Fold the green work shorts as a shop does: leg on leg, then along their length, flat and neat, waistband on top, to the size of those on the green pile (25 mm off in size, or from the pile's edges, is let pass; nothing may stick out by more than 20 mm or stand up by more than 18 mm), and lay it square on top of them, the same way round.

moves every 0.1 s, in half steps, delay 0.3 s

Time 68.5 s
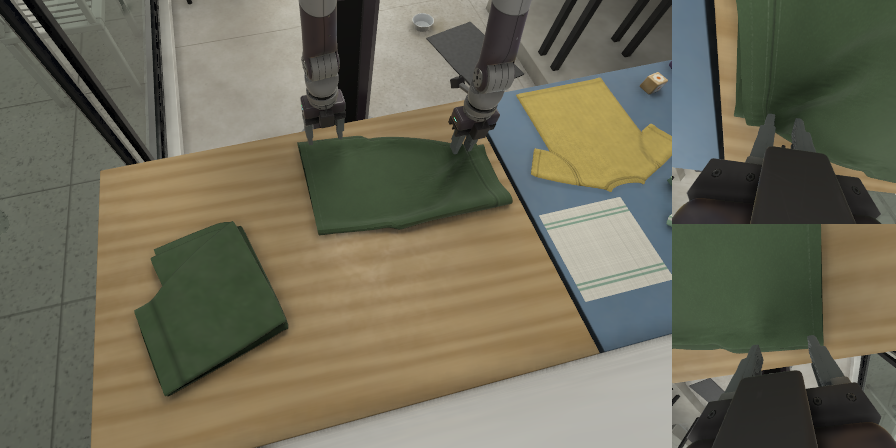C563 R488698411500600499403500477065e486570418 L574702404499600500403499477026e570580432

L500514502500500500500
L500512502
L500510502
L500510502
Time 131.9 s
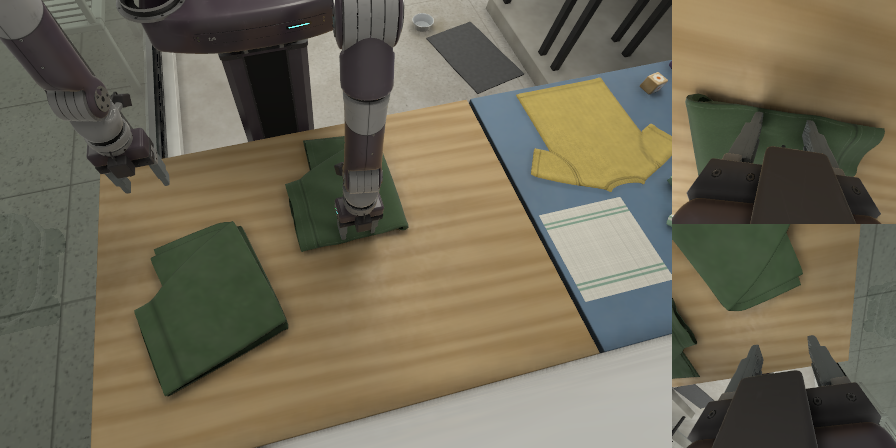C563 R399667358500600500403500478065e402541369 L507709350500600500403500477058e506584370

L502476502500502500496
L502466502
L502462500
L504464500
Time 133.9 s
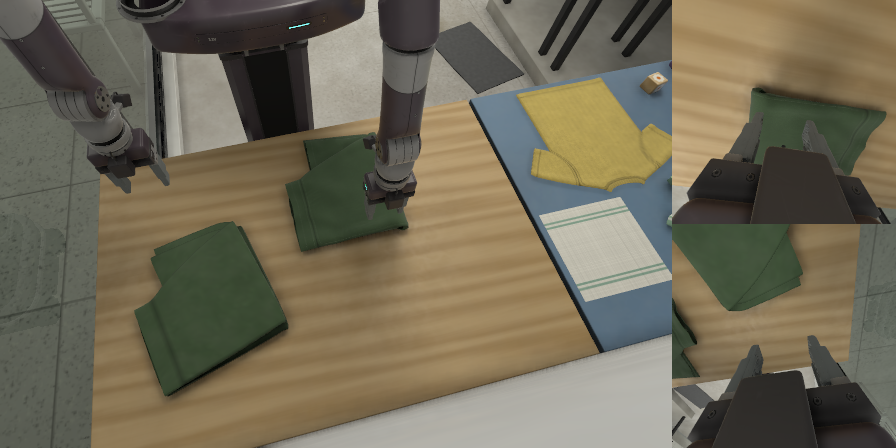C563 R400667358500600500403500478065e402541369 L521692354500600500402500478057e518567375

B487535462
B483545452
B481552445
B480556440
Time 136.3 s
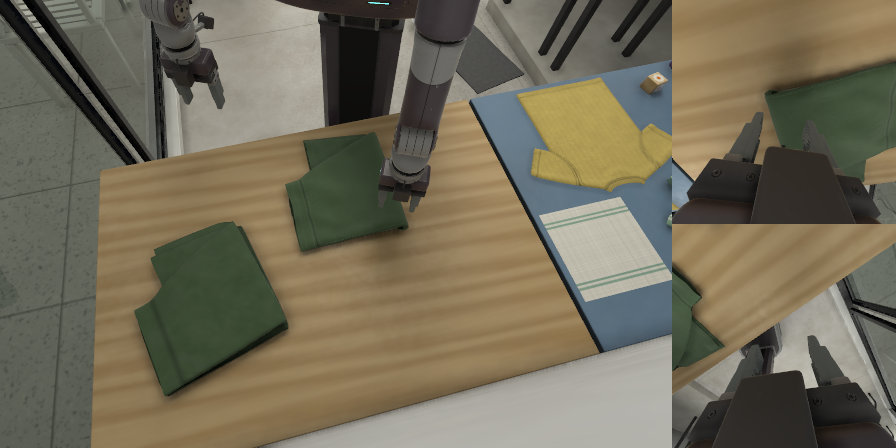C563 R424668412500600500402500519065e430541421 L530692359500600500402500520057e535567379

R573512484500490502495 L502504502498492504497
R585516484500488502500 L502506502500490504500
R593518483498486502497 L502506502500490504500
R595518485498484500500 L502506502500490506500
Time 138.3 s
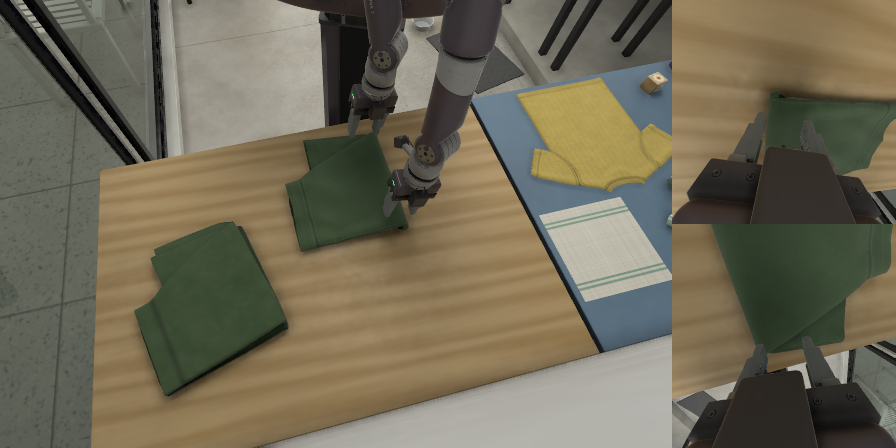C563 R515694409483598496404482477052e503572431 L532700359482598497404482481051e544577382

R516526505498500500500 L498500502498496500500
R506514504
L498498504500500500500
hold
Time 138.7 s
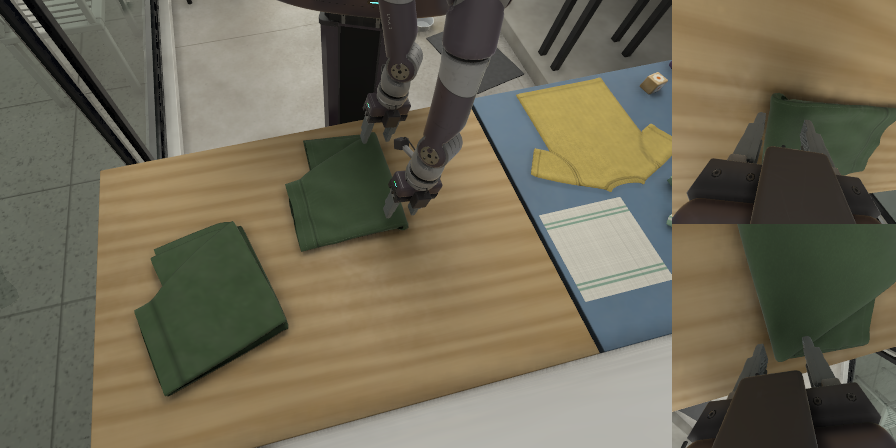C563 R520701410481598496404481478052e508581432 L532701359482598496404481478051e544578382

hold
hold
hold
hold
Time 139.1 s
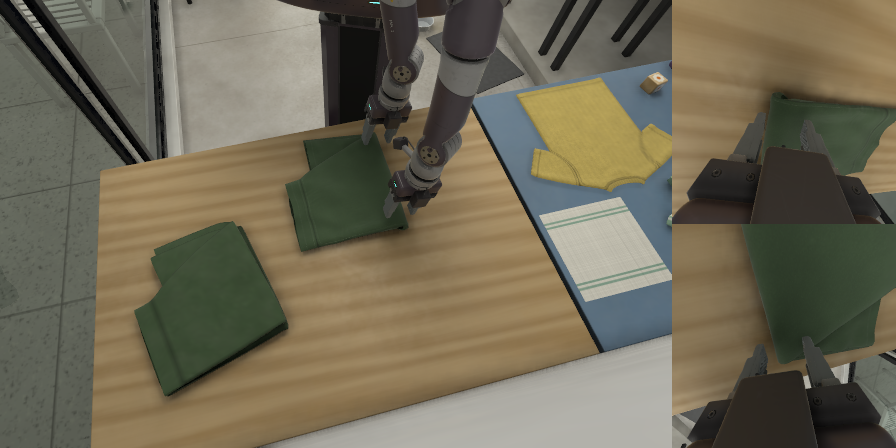C563 R520701410481598495404481478052e509581432 L532701359482598496404481478051e544578382

L496498502
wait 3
R500504502 L502502504
R500510502 L504508504
R500514502 L504512502
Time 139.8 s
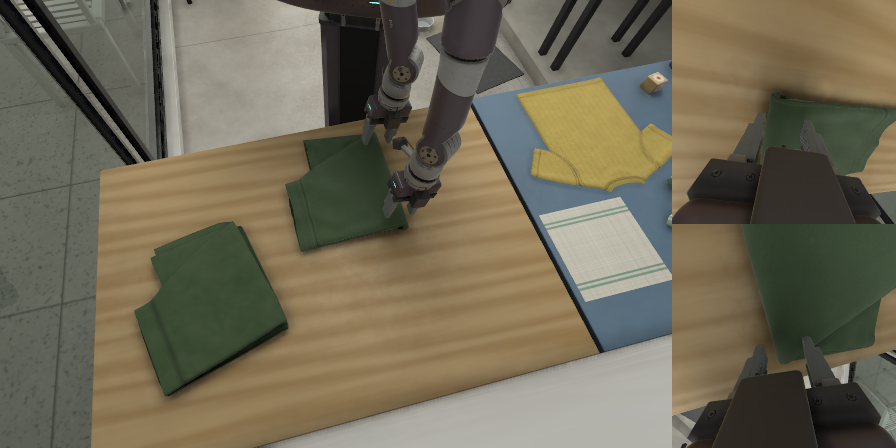C563 R520701410481598495404481478052e509581432 L531701359482598496404481478051e544578382

R498516502 L502516504
R498518502 L500518504
R498518502 L500518502
R498516504 L500516502
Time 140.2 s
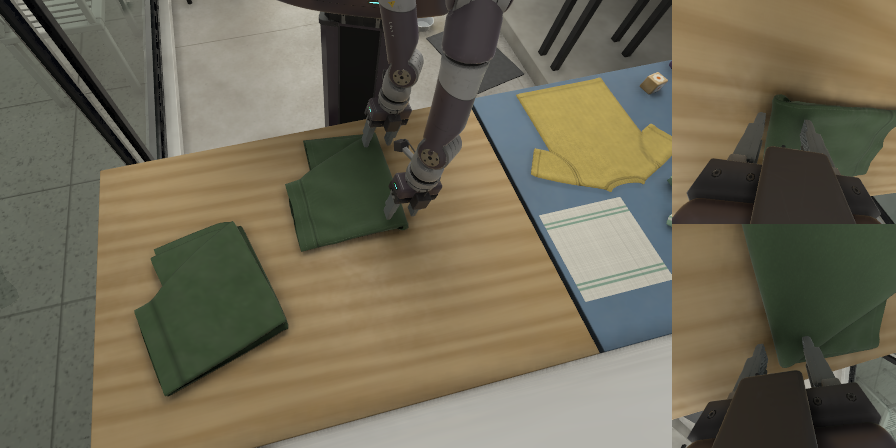C563 R520705410481598496404481478052e509584431 L533705359482598496404481478051e545581382

R500512502 L498510502
L498504502
R498500502
hold
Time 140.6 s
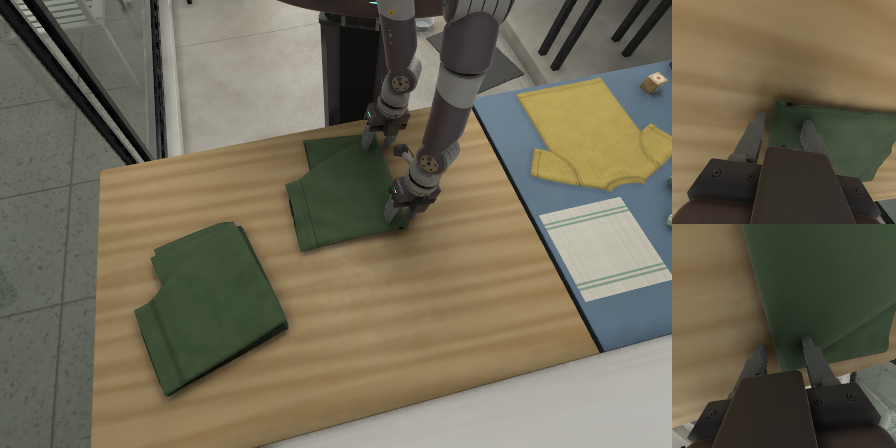C563 R520708410481598495404481478052e510588431 L533708360482598496404481478051e545584382

hold
hold
hold
R498498502
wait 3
R496502502 L498500502
R496504502 L498502502
R498504502 L498504502
R498504502 L498504502
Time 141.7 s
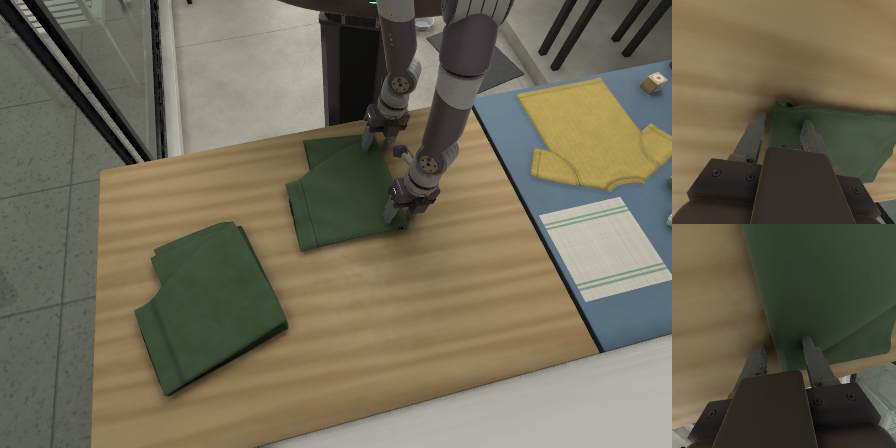C563 R520708410482598495404481478052e509588431 L533708359482598496404481478051e545585382

R498504502 L498504502
L498504502500500502500
hold
hold
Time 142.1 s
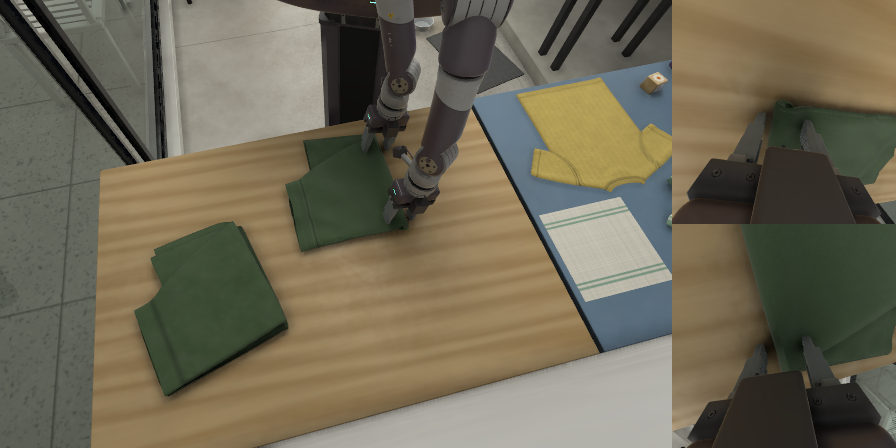C563 R520709410482598495404481478051e509588431 L532709359482598496404481478051e545585382

R496504502
hold
hold
R494504500500500502492 L496502502498500502493
R492504500498500506500 L492502500498500506500
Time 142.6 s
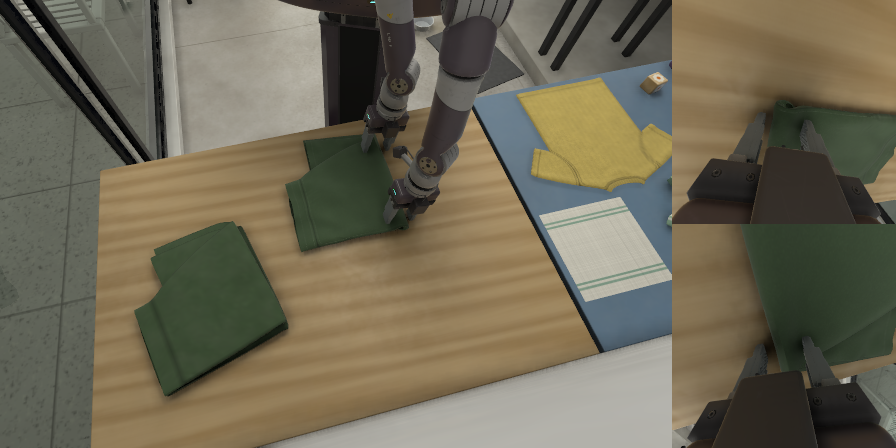C563 R520709410482598496404482477052e509588431 L532709359481598496404481478051e545585382

R490502501498500508494 L490502497498500508494
R488502501498500508500 L488502497496498508500
R488502499497500510494 L488500499497500510492
R488502499497500510500 L488500499497500512500
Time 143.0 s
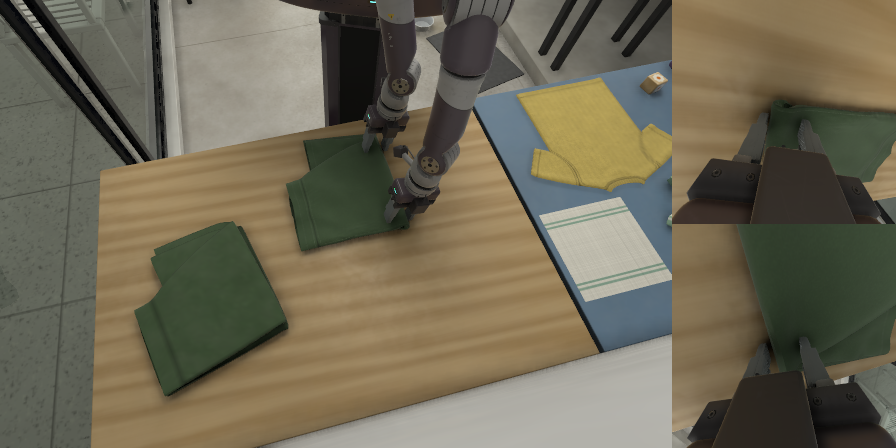C563 R519709410479598495405478477038e510589431 L532709359479598495405478478039e546586383

R490502499497500510494 L492500496497500510495
R490502499497500512500 L492500498497500510500
R492502498497500512496 L492500498497500512496
R492502500497500512500 L492502498497500512500
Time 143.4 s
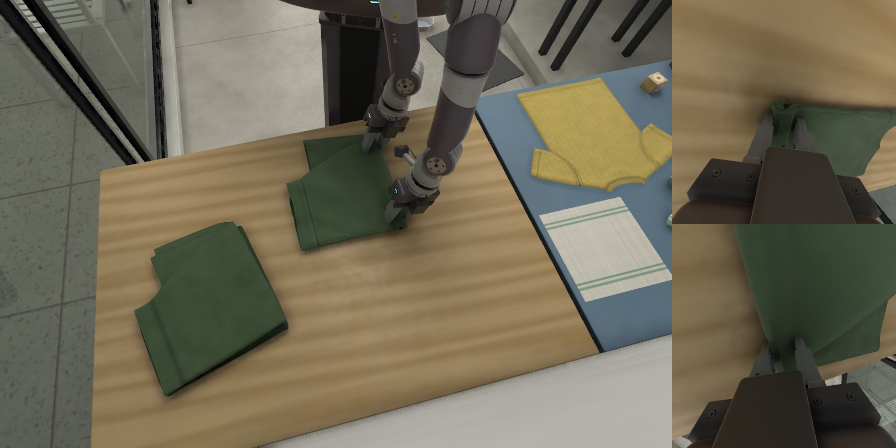C563 R517709410472596493407471478027e511590432 L530709359472596493407471478026e548588386

R492502500499500510500 L494502498499500510500
hold
hold
hold
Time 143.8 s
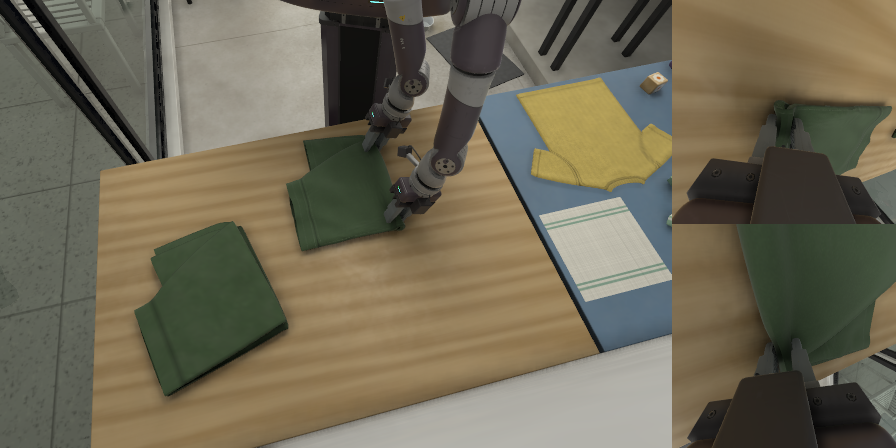C563 R517709410464593492409463478023e513593433 L529709359464593492410463479023e551590388

R492502500498500502490 L494502498498500500490
R490500501498500502490 L492500498498500500490
R490500501500500502493 L492498498500500500493
R492500502500500500493 L494498500500500500493
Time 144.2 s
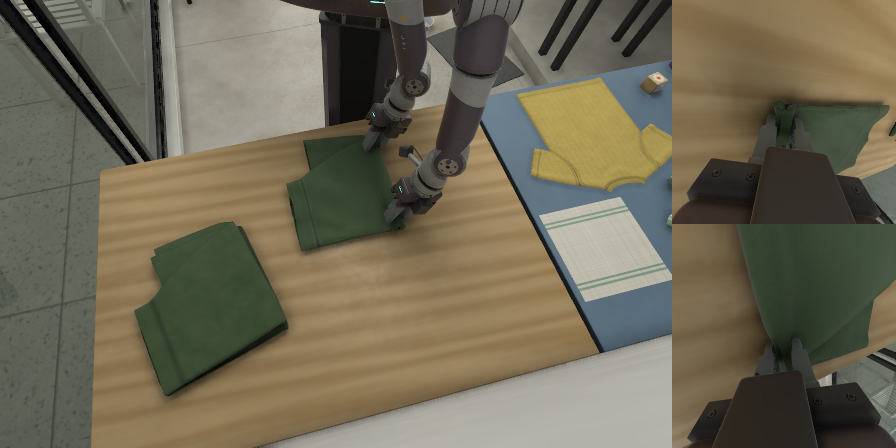C563 R517709409464593491410463479015e513593433 L529709359463593491410462479015e551590388

R496500502500500500495 L496500500500500500494
R496502502500500500495 L498502502500500500494
R496502502500502500495 L498502502500498500495
L498502500500498498495
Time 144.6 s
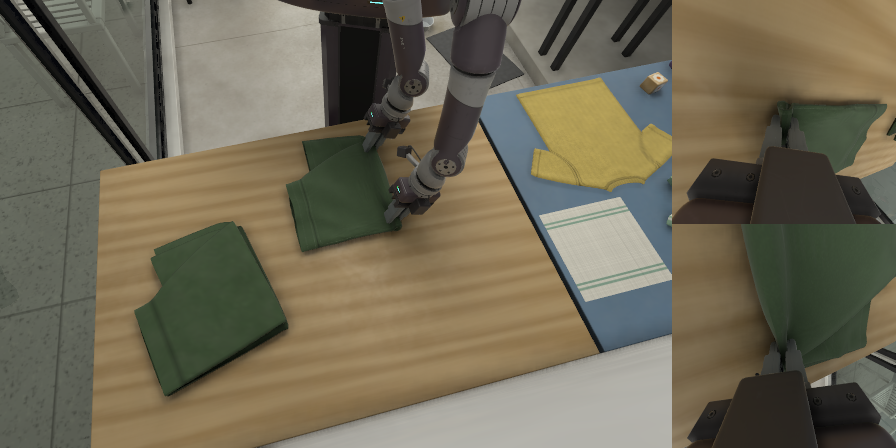C563 R516708409464593491410463478010e512592433 L528708358463593492410462479011e550589388

R496502504502500500500 L498502502500500498495
hold
R496502502
hold
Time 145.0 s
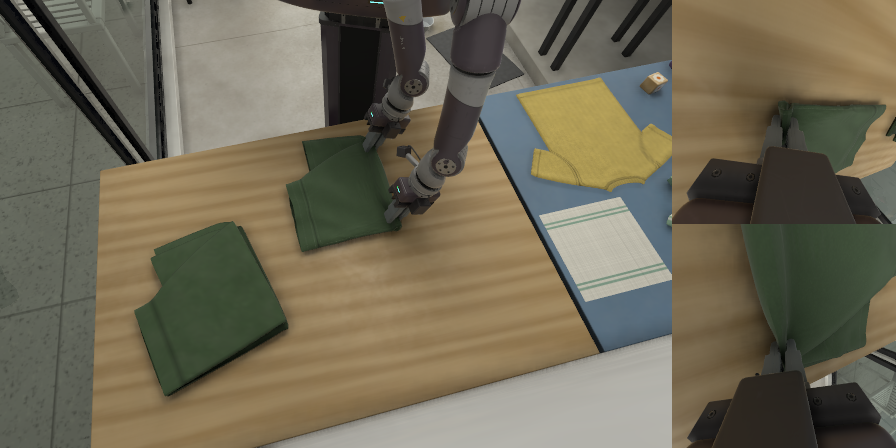C563 R516708409464593491410463479009e512592433 L528708358463593492410462478011e550589388

hold
R494496502 L496496500500500498500
R492486502502500496500 L494488500500500494500
R488476501502500494500 L488478501502500492500
R484468499502502492500 L482468499501500490500
R480464499502502494500 L480462497502500492500
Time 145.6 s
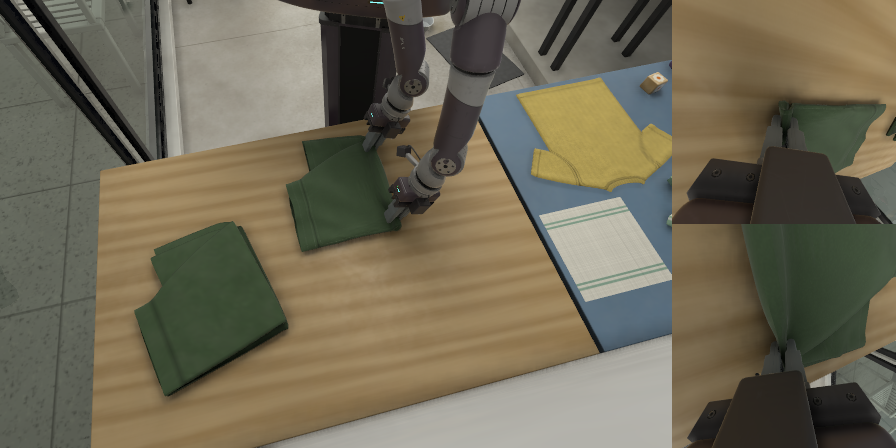C563 R515707409464593491410463478009e512590433 L528707358464593492410463478010e549588388

R478462499502500496500 L476462497502500494500
R476462497502500496500 L476462495502500494500
R472464495502500496500 L474462495502500496500
R470466496 L472462495
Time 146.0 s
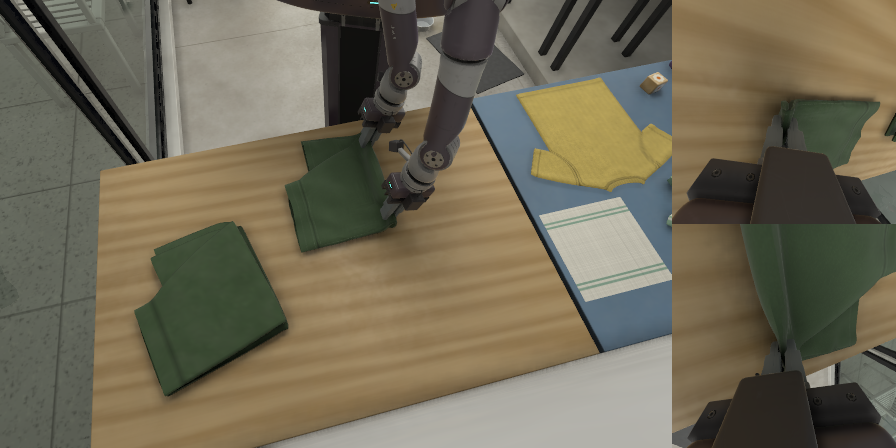C563 R512701408470595493407469479009e507581431 L524701358470595493407469478010e544579387

R472464495500500498500 L472464495500500498500
R474466497 L472466495
R474470497 L472468495
R478478497 L480476497
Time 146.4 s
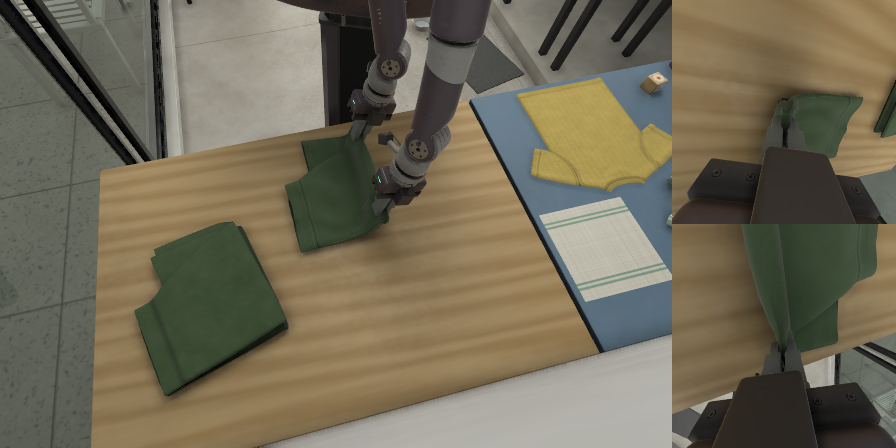C563 R506693407473596494407472478009e502572430 L518693356473596494407472478010e539572386

R486486499 L486484499
R494492500 L492492500
hold
hold
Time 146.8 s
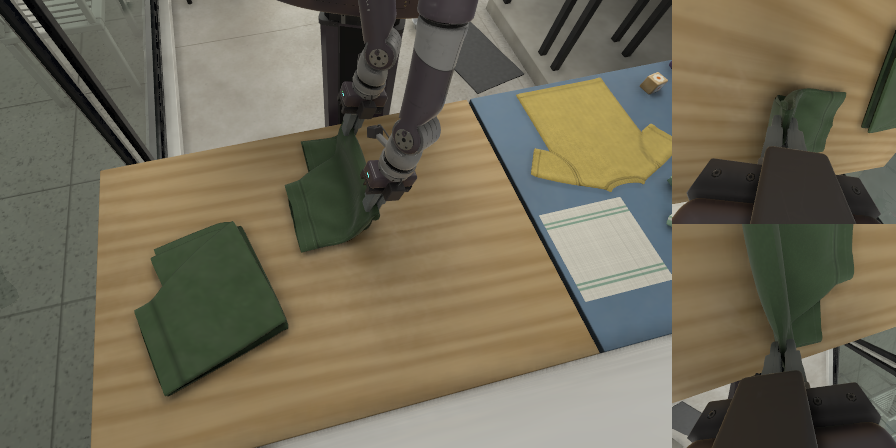C563 R501687406473596494406473478009e498567430 L513687355473596493406473478010e535567386

hold
R494494500 L496494500
R488490501 L490488499
R484484499 L484482499
R482480499 L482478499
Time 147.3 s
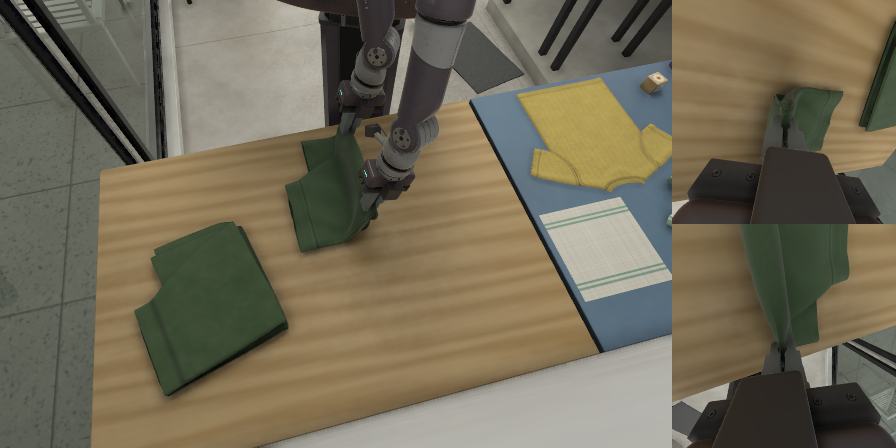C563 R500686406473596494406472478009e498566430 L513686355473596493406472478010e535567386

R478476497 L478474497
R474470495500500500500 L474470495500502498500
R470466494 L468466496
R466462494500500500500 L464462496
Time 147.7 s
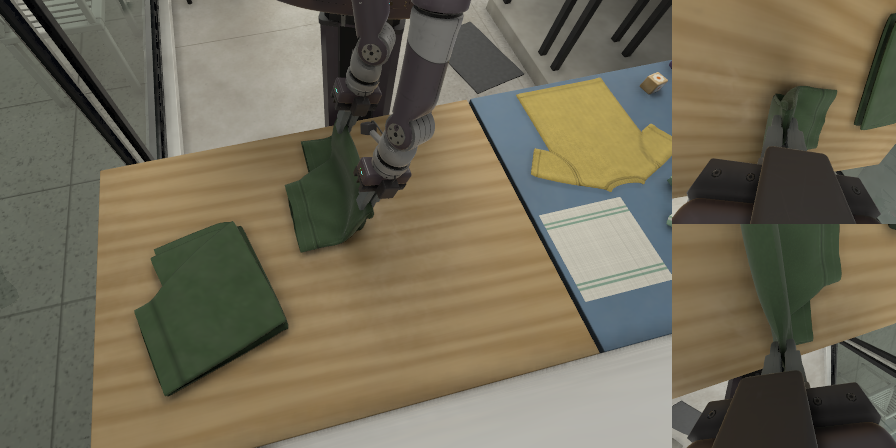C563 R497683405473596494406473478009e495562430 L510683354473596493406473478010e533563387

R464460494 L464458494502500500500
R464460494500500500500 L466460496
R464460494500500498500 L466460496500500498500
R466462494 L464460494500500498500
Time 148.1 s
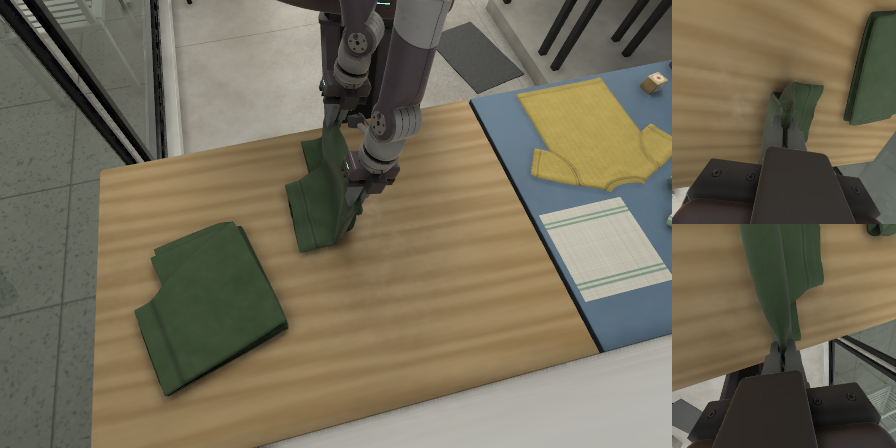C563 R491675403474596494406474478009e488555430 L503675352475596494406474478009e528557388

R466462494502500500500 L464460494502500498500
R464460494502500498500 L466460494
R466460494 L466460494500500498500
R466460496500500500500 L466458496500500498500
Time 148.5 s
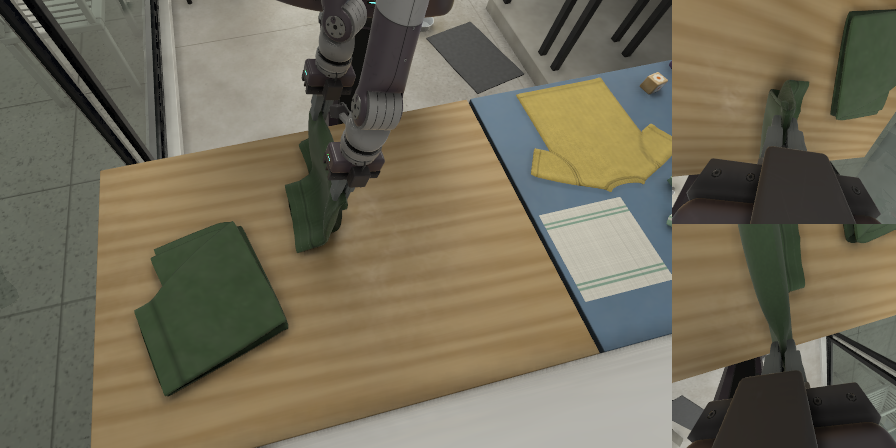C563 R483667401476597494406475478009e481547432 L495667351476597494406475478009e524552390

R466460496500500500500e476468505 L466458496500500498500
R468460496500500498500 L468458496500500498500
R468460494 L468458494
R468458496502500500500 L470460496502500500500
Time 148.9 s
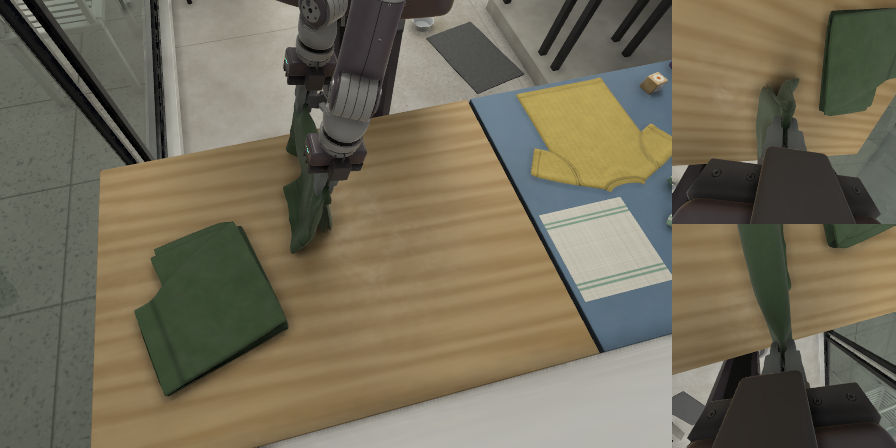C563 R475658400478597495405477478009e475539434 L487658349478597495405477478009e520548392

R472456495 L470454496
R478456495500500500500 L474454497500500498500
R482458497 L480456497
R484460501 L486460499
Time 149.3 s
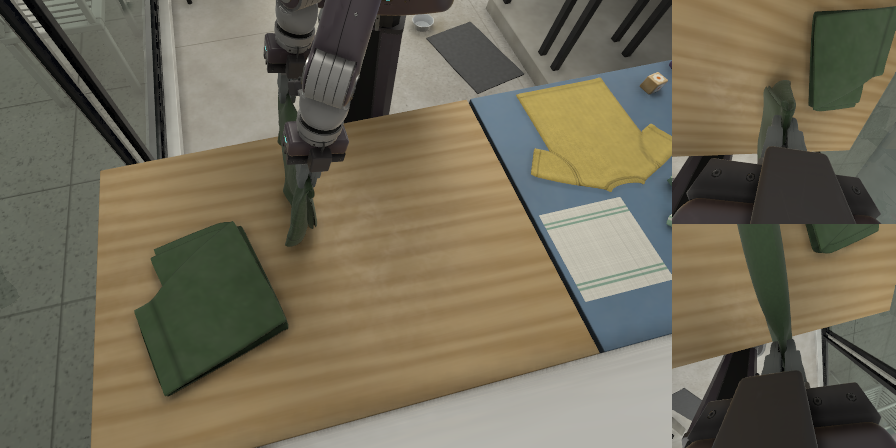C563 R468649398479598495405479477009e469532437 L480649347479598495405479478009e518545395

R490466501e492476508 L490466499e500496504
R494472500e494480504 L492472500e500496506
R496478500e496488506 L496478500e500494504
R496484500e496490506 L498482500e500494502
